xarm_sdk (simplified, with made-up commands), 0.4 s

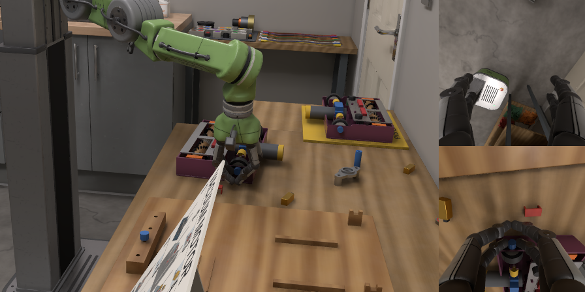R 488 -449 31, 1 19 -98, -100 6 0, 0, tips 18 -7 146, 18 6 145, -18 14 146, -18 -14 146. L 90 528 86, 0 0 -100, 92 39 0, 126, tips 18 74 147, 18 -74 147, -18 -74 147, -18 74 147. Base. Camera 558 -1608 524, -9 93 -35, 99 11 4
right.set_servo_cartesian([488.3, -448.7, 30.6, 179.9, 11.1, -93.7])
right.set_gripper_position(0)
right.move_thumb(18.4, -7.3, 145.6)
right.move_index(18.4, 6.0, 145.4)
right.move_middle(-18.4, 13.7, 146.5)
right.move_ring(-18.4, -13.7, 146.2)
left.set_servo_cartesian([90.1, 528.0, 85.6, 180.0, -0.3, 113.2])
left.set_gripper_position(850)
left.move_thumb(18.4, 74.0, 146.6)
left.move_index(18.4, -74.1, 146.5)
left.move_middle(-18.4, -74.1, 146.5)
left.move_ring(-18.4, 74.1, 146.5)
base.move(0.0, 0.0, 0.0)

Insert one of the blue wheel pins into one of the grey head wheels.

right.set_servo_cartesian([488.6, -448.5, 32.2, 180.0, 11.1, -93.7])
right.set_gripper_position(166)
right.move_thumb(18.4, -20.3, 146.8)
right.move_index(18.4, 20.9, 146.6)
right.move_middle(-18.4, 20.8, 146.8)
right.move_ring(-18.4, -21.2, 146.4)
left.set_servo_cartesian([90.0, 528.1, 84.9, 180.0, -0.2, 113.2])
